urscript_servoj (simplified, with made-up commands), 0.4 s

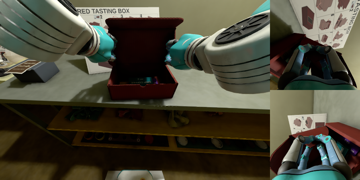R joints 86 36 -114 127 1 -98 -8, 468 -126 155, 94 4 -33, -27 67 -69, 2, tips 0 -8 122, 8 0 122, 0 7 123, -7 0 122. L joints 102 29 -120 124 19 -84 0, 475 88 157, 88 -9 -47, 41 64 65, 0, tips 0 8 123, 9 0 122, 0 -6 123, -7 0 121. Torso joints 471. Base. Head 0 43. Camera 159 0 269, 73 0 -68, 0 -100 0
right: servoj([1.4981, 0.6248, -1.9834, 2.2204, 0.0223, -1.7142, -0.1442])
right: rq_move(252)
right: set_thumb([0.000, -0.008, 0.122])
right: set_index([0.008, 0.000, 0.122])
right: set_middle([0.000, 0.007, 0.123])
right: set_ring([-0.007, 0.000, 0.122])
left: servoj([1.7785, 0.5040, -2.0933, 2.1649, 0.3260, -1.4666, 0.0082])
left: rq_move(254)
left: set_thumb([0.000, 0.008, 0.123])
left: set_index([0.009, 0.000, 0.122])
left: set_middle([0.000, -0.006, 0.123])
left: set_ring([-0.007, 0.000, 0.121])
set_torso([0.471])
set_base([0.000, 0.000, 0.0000])
set_head([-0.0010, 0.7494])

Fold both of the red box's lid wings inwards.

right: servoj([1.4033, 0.5333, -2.1771, 2.1391, -0.3325, -1.8551, -0.1335])
right: rq_move(255)
right: set_thumb([0.000, 0.007, 0.112])
right: set_index([-0.015, 0.000, 0.107])
right: set_middle([0.000, -0.018, 0.104])
right: set_ring([0.016, 0.000, 0.105])
left: servoj([1.6642, 0.3647, -2.2690, 2.1333, 0.0238, -1.7195, 0.0741])
left: rq_move(255)
left: set_thumb([0.000, -0.009, 0.111])
left: set_index([-0.012, 0.001, 0.108])
left: set_middle([0.000, 0.018, 0.105])
left: set_ring([0.009, 0.001, 0.109])
set_base([0.000, 0.000, 0.0001])
